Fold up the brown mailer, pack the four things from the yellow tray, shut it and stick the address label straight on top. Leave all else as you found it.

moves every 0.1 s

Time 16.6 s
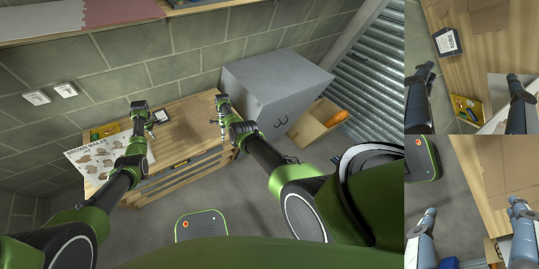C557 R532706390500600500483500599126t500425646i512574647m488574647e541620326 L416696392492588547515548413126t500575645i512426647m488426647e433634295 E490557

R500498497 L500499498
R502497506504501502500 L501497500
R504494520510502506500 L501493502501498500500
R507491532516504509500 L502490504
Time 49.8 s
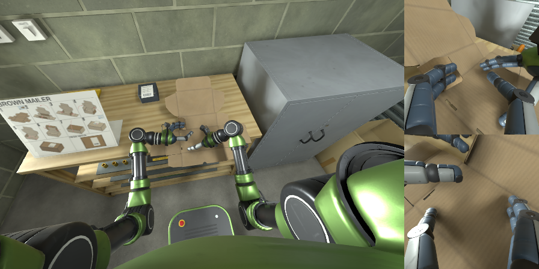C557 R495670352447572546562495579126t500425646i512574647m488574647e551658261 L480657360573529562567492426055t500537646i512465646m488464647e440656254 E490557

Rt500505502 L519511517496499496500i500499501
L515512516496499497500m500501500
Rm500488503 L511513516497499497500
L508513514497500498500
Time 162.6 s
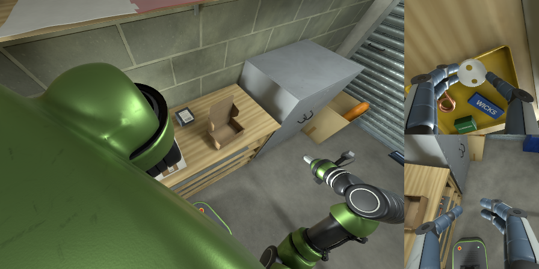C558 R610632297546577545570500428032t500475645i512524646m488524647e562656217 L389720379510599501498501400047t500534645i512470646m488470646e431632331 E546557

L514490513502523489500
L514490513502523490500
L514490513502523490500
L515491512503523490500
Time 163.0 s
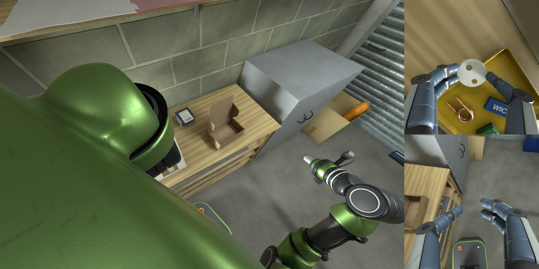C558 R610632297546577545570500428032t500475645i512524646m488524647e562656217 L394718384522598499473505404047t500534645i512470646m488470646e432629335 E546557

L514492513503523489500
L514492513504523489500
L515492514504523489500
L516493514504523490500
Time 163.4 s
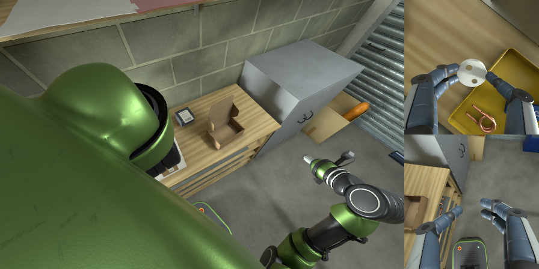C558 R610632297546577545570500428032t500475645i512524646m488524647e562656217 L399715388532594496451513414047t500534645i512470646m488470646e432626338 E546557

L517494515505523490500
L517495515505523490500
L518495515506523490500
L519495515507522491500
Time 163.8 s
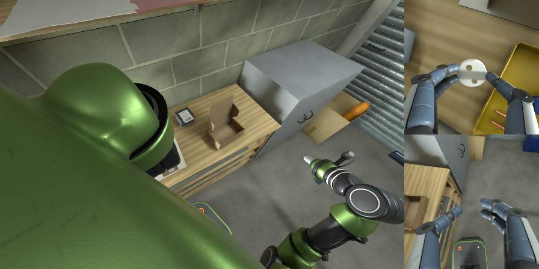C558 R610632296546577545570500428032t500475645i512524646m488524647e562656217 L404714393541591491433523429047t500534645i512470646m488470646e433622343 E546557

L521495515508522491500
L523495515509522492500
L525496515510522492500
L528496516512521492500
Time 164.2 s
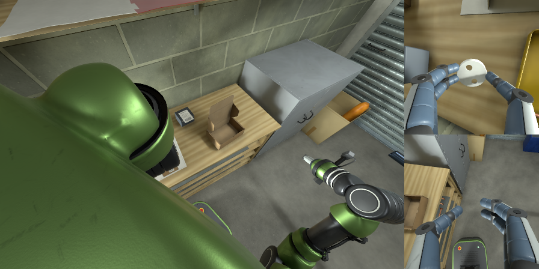C558 R610632296546577545570500428032t500475645i512524646m488524647e562656217 L412713398547588489421536450047t500534645i512470646m488470646e436624343 E546557

L531497516513521493500
L534496515515520495500
L537495514516520497500
L542495512517518498500
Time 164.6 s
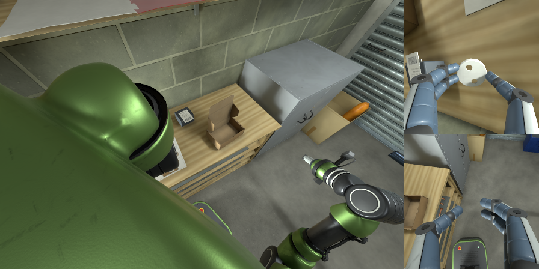C558 R610632296546577545570499428032t500475645i512524646m488524647e562656217 L422712404549587492415546475047t500534645i512470646m488470646e443633337 E546557

L547494510519517500500
L552493507520515503500
L557491503520514505500
L562489498520514507500
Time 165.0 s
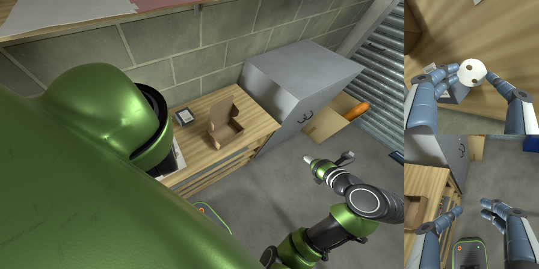C558 R610632296546577545570499428032t500475645i512524646m488524647e562656217 L438710407545589502411545499047t500534645i512470646m488470646e454644326 E546557

L566489493519514508500
L569489487518514510500
L570490482517515511500
L570491475515516511500
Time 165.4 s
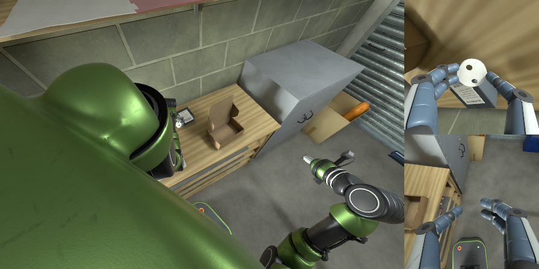C558 R610632297546577545570499428032t500475645i512524646m488524647e561656217 L460707404536592513408533522047t500534645i512470646m488470646e465653309 E546557

L568493469513517510500
L565495462511518510500
L562498456509519509500
L558500450508520509500
